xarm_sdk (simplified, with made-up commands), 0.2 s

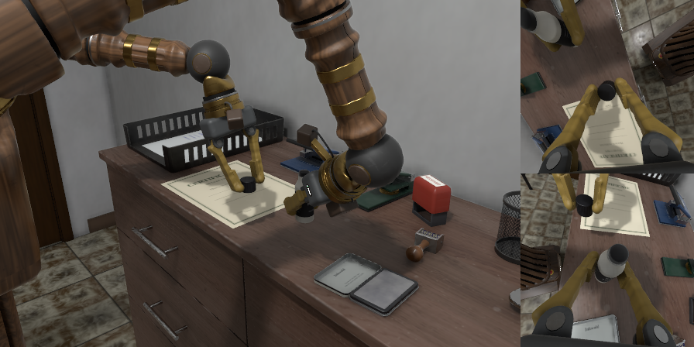R 508 -296 84, 34 71 -61, 90 -43 0, 28. L 496 -186 103, 3 -31 -95, -92 36 -15, 26. Camera -115 -683 442, 73 56 -38, 59 -80 -3
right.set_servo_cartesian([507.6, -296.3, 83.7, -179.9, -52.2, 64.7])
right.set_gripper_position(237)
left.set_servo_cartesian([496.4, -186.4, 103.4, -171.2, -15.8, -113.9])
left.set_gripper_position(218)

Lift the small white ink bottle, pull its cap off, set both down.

right.set_servo_cartesian([506.5, -331.6, 57.7, -180.1, -52.1, 60.4])
right.set_gripper_position(0)
left.set_servo_cartesian([495.4, -188.2, 45.7, -171.0, -15.4, -111.7])
left.set_gripper_position(0)
